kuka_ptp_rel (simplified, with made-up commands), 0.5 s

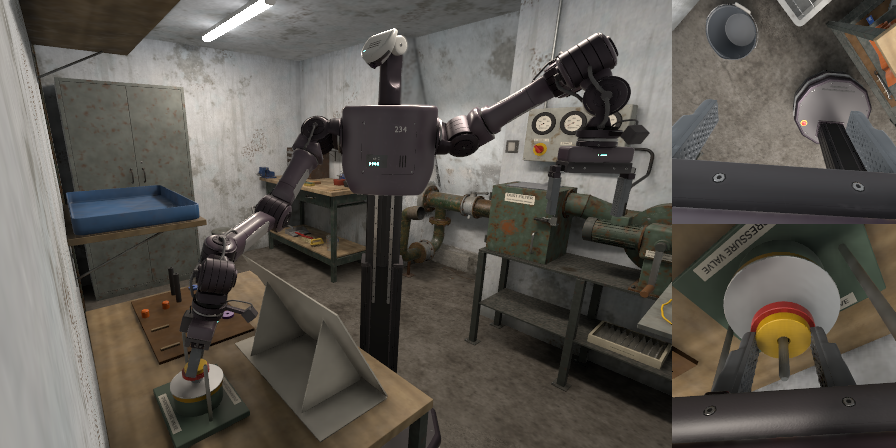R joints 34 22 -7 53 -32 -79 101, 610 -410 927, 8 -28 -96, 97 26 0, 44. L joints 142 49 -141 89 -84 31 117, 500 376 1266, 0 0 -100, 0 -100 0, 110. Torso joints 901. Base. Camera 1223 -33 1410, -96 -11 -25, -12 99 0

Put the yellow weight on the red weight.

R: PTP_REL {A1 0.44, A2 -0.15, A3 -0.06, A4 -0.72, A5 0.29, A6 -0.13, A7 -0.06}
R: GRIP(57.8)
L: PTP_REL {A1 -0.05, A2 -0.06, A3 0.00, A4 -0.09, A5 0.02, A6 0.03, A7 -0.03}
